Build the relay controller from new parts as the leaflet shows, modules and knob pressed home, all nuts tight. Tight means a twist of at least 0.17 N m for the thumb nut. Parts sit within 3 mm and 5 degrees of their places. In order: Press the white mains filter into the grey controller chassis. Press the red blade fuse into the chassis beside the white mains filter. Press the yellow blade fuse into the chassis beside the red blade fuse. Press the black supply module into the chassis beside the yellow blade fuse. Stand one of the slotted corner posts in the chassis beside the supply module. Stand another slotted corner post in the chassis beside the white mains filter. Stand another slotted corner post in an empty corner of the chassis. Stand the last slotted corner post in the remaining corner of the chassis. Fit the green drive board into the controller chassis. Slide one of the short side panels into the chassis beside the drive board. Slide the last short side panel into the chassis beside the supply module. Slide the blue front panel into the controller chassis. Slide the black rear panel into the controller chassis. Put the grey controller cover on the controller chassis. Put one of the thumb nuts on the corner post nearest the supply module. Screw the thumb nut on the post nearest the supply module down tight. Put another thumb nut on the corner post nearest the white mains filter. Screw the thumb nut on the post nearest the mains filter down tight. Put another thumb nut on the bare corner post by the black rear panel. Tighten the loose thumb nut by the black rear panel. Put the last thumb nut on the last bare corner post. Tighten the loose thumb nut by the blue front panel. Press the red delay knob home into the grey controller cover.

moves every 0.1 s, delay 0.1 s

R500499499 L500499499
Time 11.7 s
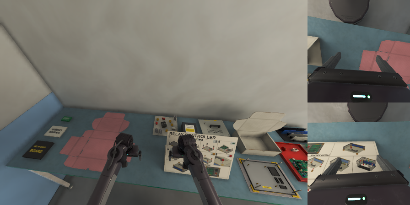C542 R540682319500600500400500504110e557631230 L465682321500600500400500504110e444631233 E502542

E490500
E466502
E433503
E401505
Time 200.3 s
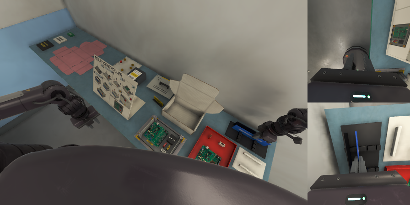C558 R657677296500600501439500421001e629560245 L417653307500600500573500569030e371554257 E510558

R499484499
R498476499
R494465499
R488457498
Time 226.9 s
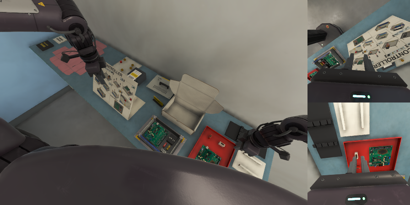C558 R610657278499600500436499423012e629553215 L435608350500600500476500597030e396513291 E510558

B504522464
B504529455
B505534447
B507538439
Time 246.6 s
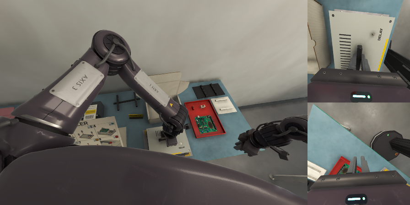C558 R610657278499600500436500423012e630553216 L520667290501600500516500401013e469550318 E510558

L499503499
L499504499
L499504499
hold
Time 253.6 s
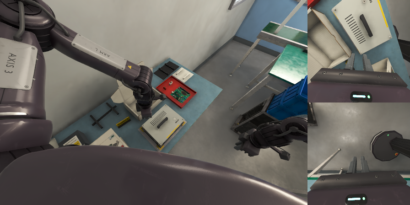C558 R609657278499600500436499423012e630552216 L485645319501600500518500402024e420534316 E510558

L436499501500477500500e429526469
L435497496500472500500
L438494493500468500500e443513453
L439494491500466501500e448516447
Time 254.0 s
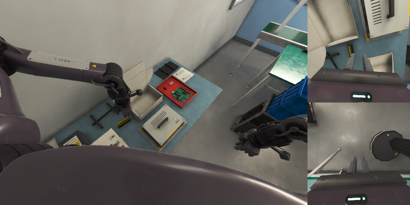C558 R610656278499600500437500423012e631553215 L458645319501600500553500415024e391542297 E510558

L437497489500464501500e455515441
L437499488500462500511
L439501485500461500500
L440503481500460500500
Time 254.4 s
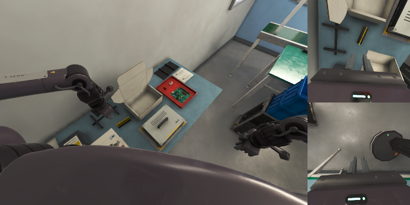C558 R610657278499600500436500423012e631553216 L431644314501600500590499457024e374551269 E510558

L441503478500459501500
Re500501502 L441504476499459501500e495505441
L443507474499460500500e499494448
L444508471500460501500e503490451
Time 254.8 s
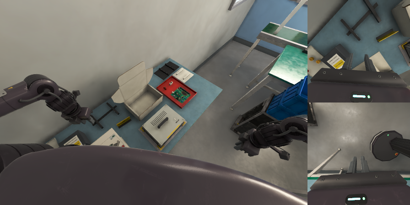C558 R610657279499600500436500423012e631553217 L405646305501600500598499518035e371553241 E510558

L446509469500461501500e506494452
L448511466500462500500e509497457
L450512465500464500500e511500463
L450513465500466501500e511502468
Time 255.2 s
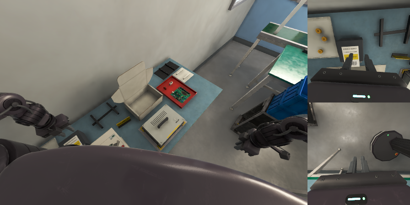C558 R610656279499600500436500423012e631553217 L381650291501600500571500570035e375552222 E510558

L450515467500468501500e509501477
L449516469500471500500e507502484
L451520472500476500500e504506492
L456525476500482501500e500508501
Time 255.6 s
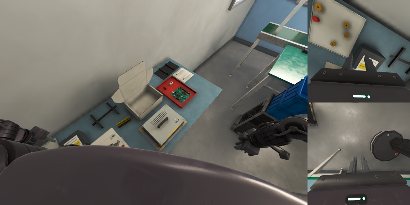C558 R610657279499600500436500423012e631553217 L359658277501600500531500595035e378554215 E510558

L468530483500490501500e497509508
L482532491e495511513
L493525496
L499515499
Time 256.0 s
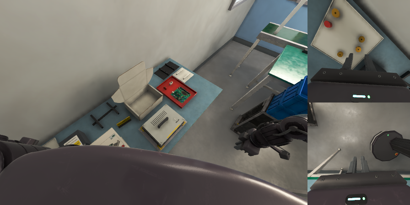C558 R610656279499600500436500423012e631553217 L347671271500600500518500598035e377557220 E510558

L501506499
L501501499
hold
hold
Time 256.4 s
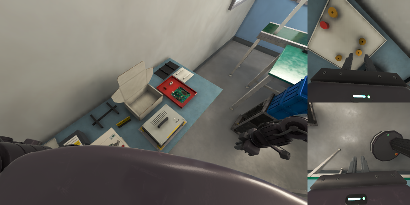C558 R610656279499600500436500423012e631553217 L346673270500600500519500598035e376558220 E510558

hold
hold
L501500499
L502500499
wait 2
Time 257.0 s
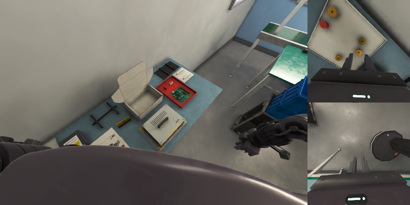C558 R610656279499600500436500423012e631553217 L347674271500600500519500598035e376558220 E510558

hold
L501504499
L501509499
L501516499
L500521498
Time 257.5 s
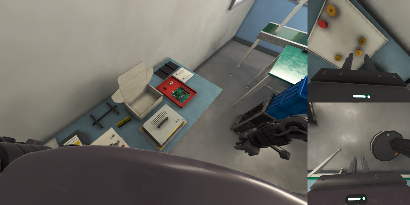C558 R610656279499600500436500423012e631553217 L347677271500600500519500598035e376559222 E510558

L500519499e499510508
L500512499e500508505
L500505499e500504502
hold
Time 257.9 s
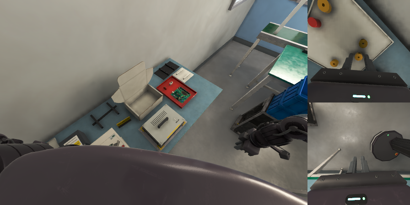C558 R610657279499600500436500423012e631553217 L347685270500600500519500598035e375563225 E510558

hold
L501499499500500500465
hold
L500499499
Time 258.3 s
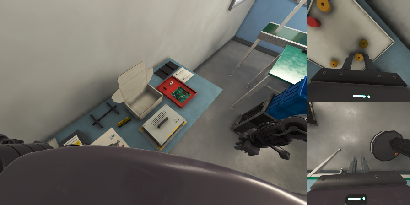C558 R610656279499600500436500423012e631553217 L347684270500600500519500598035e375563225 E510558

hold
hold
hold
hold
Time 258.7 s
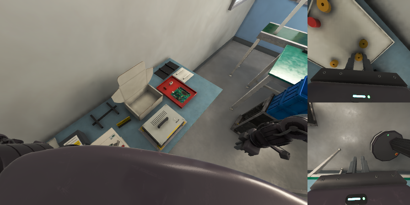C558 R610656279499600500436500423012e631553217 L347684270500600500519500598024e375563225 E510558

hold
L500494499
L501487499
L501475499
L502465500500498499500
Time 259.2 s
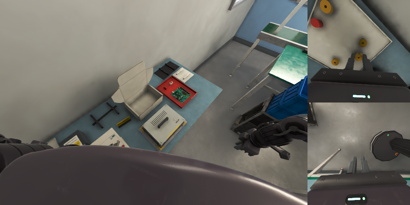C558 R610656279500600500436500423012e631553217 L347678270500600500519500598024e376560222 E510558

L508457505500494499500e506488482
L516454512500490500500e506493484
L527458522500486500500
L536466529500484500500
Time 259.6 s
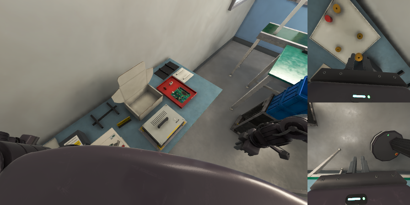C558 R610657279499600500436500423012e631553218 L354660276500600500504500600024e378556216 E510558

L541473533500483500500e495497511
L543478535500481499500e490489523
L545482535500480499500e488485529
L547485534500479499500e489490533
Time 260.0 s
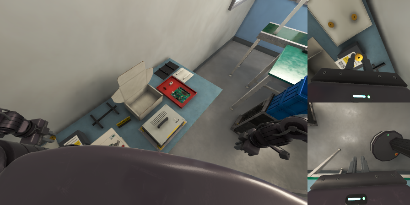C558 R610657279499600500436500423012e631553217 L373649292500600500476500597024e374552224 E510558

L548487532500478500500e490495537
Re500500501 L550488531500477500500e492496540
L552490528500477499500
L554491523500477499500
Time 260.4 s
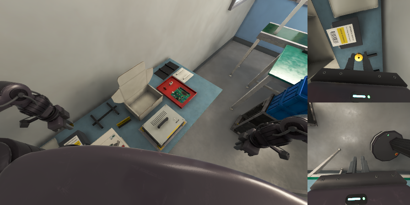C558 R610657279499600500436500423012e631553217 L395645305500600500445500584024e371550241 E510558

L556492519501476500500
L557494515500476500500
L558495513500477499500
L558496512500477499500
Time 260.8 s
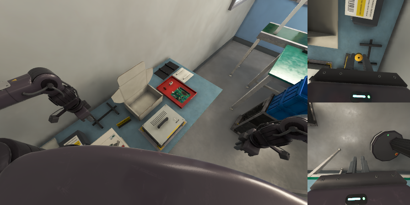C558 R610657279499600500436500423012e631553217 L420642313500600500420500560024e372552262 E510558

L558498511500478500500
L559499509500479500500e525500561
L559501507500479500500
L559502507500480499500e538498556
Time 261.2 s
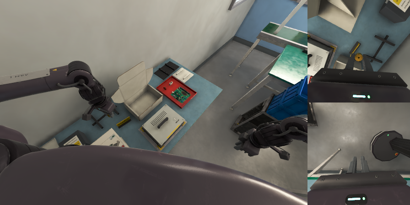C558 R610657278499600500436500423012e631553216 L446642318499600500405499531024e383552288 E510558

L559504506500482499500e544495553
L558503508501484500500
L557504511501487500500
L557505515500490499500
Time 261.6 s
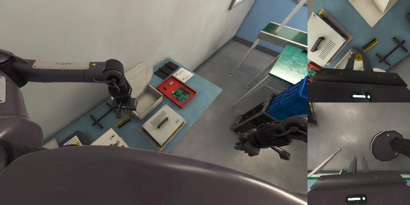C558 R610657278499600500436500423012e630553216 L472644322499600500400499507024e404552309 E510558

L555504520500494499500
L553504524e556503523
L551503528e554502517
L549503531e554503512
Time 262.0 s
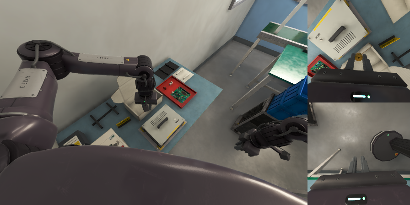C558 R610657278499600500436500423012e630553216 L496646333499600500400499502024e428554319 E510558

L548505531e557504508
L546509530e557505503
L538517525
L528525518
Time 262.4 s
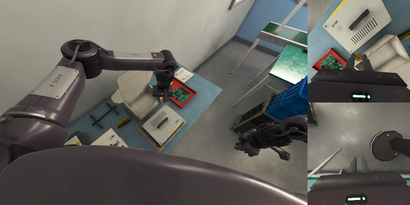C558 R610657278499600500436499423012e630553215 L516651346499600499400499502024e451557321 E510558

L516530511
L507531506
L501524502
L499514500
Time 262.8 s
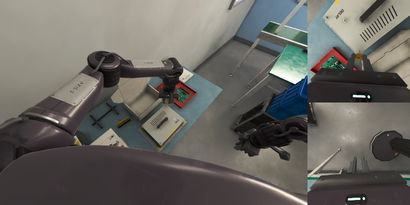C558 R609657278499600500436500423012e630553215 L522663349500600500400500502024e461564318 E510558

L498507499
L498502499
hold
hold
hold
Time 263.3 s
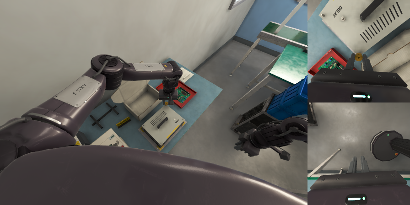C558 R610657278499600500436500423012e630553215 L522665349500600500400500502024e462565318 E510558

hold
L497498498
L496498498
L497499499
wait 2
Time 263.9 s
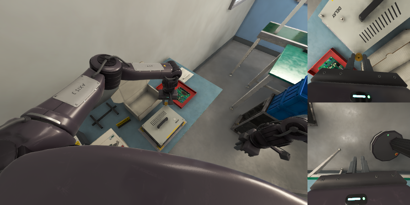C558 R610657278499600500436500423012e630553216 L521665349500600500400500502024e461565318 E510558

L499502499
L499505499
L499506499
L499505499
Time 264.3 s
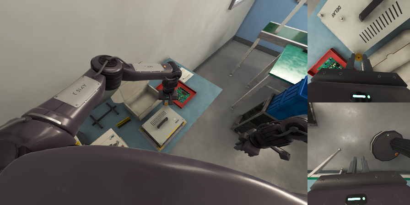C558 R610657278499600500436500423012e630553216 L521667349500600500400500502024e462566318 E510558

L499504499
L499504499
hold
hold
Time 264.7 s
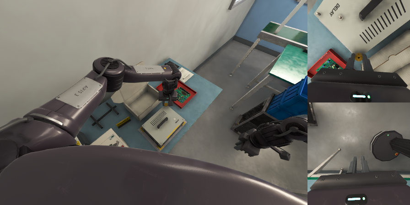C558 R610657278499600500436500423012e630553216 L521669349500600500400500502024e462567317 E510558

hold
hold
L498500499500504500506
L498500499500511500500
L498500499500528500500
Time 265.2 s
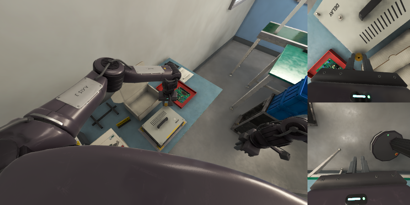C558 R610657278499600500436500423012e630553216 L521669349500600500400500506024e462567317 E510558

L498500499500545500500
L499500499500553500500
L498500499500554500500e510486500
L498500499500554500500
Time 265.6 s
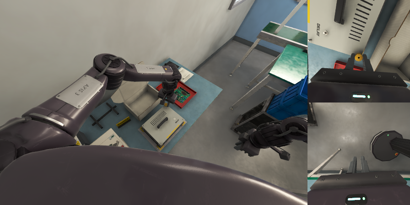C558 R610657278499600500436500423012e630553216 L521669350500600500426500568024e464562318 E510558

L498500499500555500500
L498500499500555500500
L498500499500554500500e506499499
L498500499500554500500e502506499
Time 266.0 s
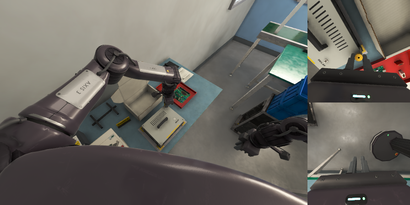C558 R609657278499600500436500423012e630553216 L521669350500600500501500600024e466558318 E510558

L498500499500554500500e501504498
L498500499500554500500e504500498
L498500499500554500500e504503499
L498500499500554500500e503504499
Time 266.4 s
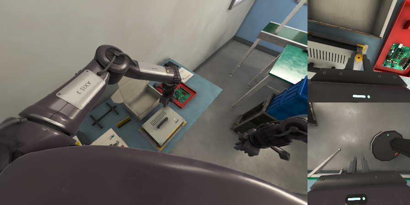C558 R609657278499600500436500423012e630553216 L521669349500600500574500567024e466558318 E510558

L498500499500554500500e503501498
L498500499500555500500e505502499
L498500499500555500500e504502499
L498500499500554500500e504502499
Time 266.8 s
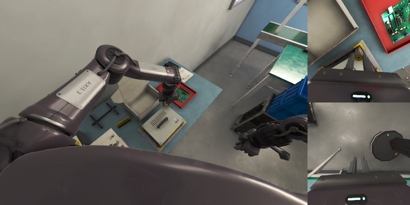C558 R609657278499600500436500423012e630553216 L521669349500600500599500490024e466558318 E510558

L498500499500554500500e504502499
L498500499500555500500e502501498
L499500499500554500500e502504498
L499500499500554500500e503502498
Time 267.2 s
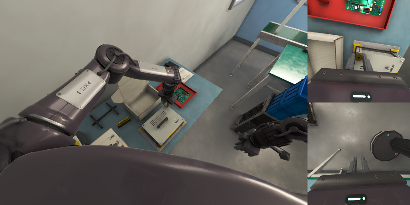C558 R609657278499600500436500423012e630553216 L521669349500600500559500420024e466558318 E510558

L499500499500554500500e503502498
L499500499500555500500e502502498
L499500499500555500510e502501498
L499500499500555500507e504499498
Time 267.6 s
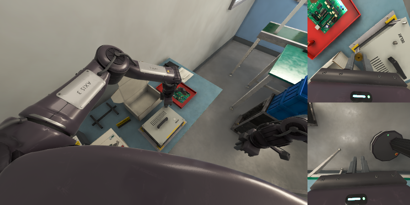C558 R610657278499600500436500423012e630553216 L521669349500600500481500402024e466558318 E510558

L499500499500550500500
L499500499500531500500
L499499499500511500500
hold
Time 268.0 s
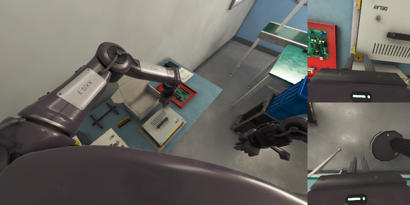C558 R610657278499600500436500423012e630553216 L521669349500600500429500429031e468556318 E510558

hold
hold
hold
L499499499500492499500
L499498500500482499500
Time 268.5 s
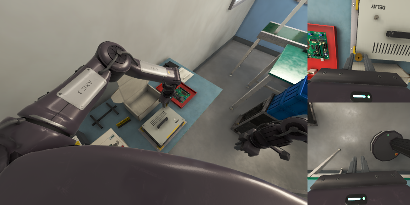C558 R610657278499600500436500423012e630553216 L521669349500600500433500426031e467556318 E510558

L498498500500467500500
L498499499500454500500
L499500498500449500500
L499499499500448500500
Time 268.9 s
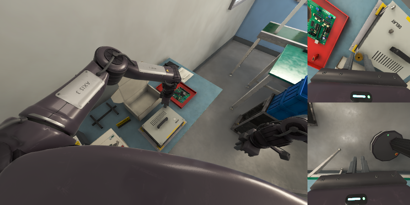C558 R610657278499600500436500423012e630553216 L521669349500600500489500401031e465561318 E510558

L498499499500447500500
L498500499500447500500
L499500499500447500500
L499499499500448500500
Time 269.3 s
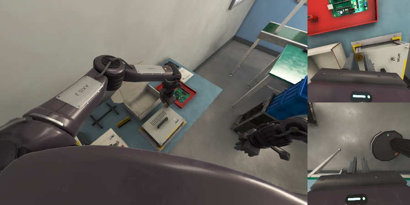C558 R610657278499600500436500423012e630553216 L521669350500600500565500424031e463567317 E510558

L499499499500448500500
L498499499501447500500
L498499498501447500500
L499499498500448500500
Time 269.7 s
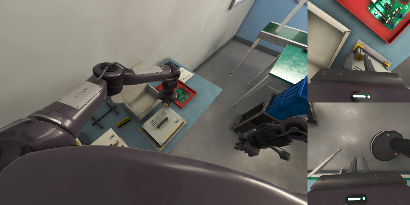C558 R610657278499600500436500423012e630553216 L521669349500600500600500494031e460573316 E510558

L499500499500448500500
L499500499500447500500
L499499499500447500500
L498499499500447500500
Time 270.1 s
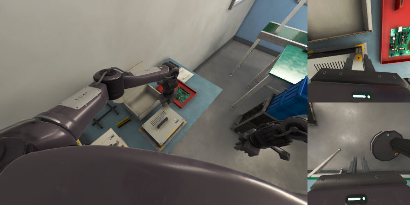C558 R610657278499600500436500423012e630553216 L521669350500600500573500568031e460577315 E510558

L498499498500447500500
L499499499500447500500
L499499499500448500500
L499499498500448500500
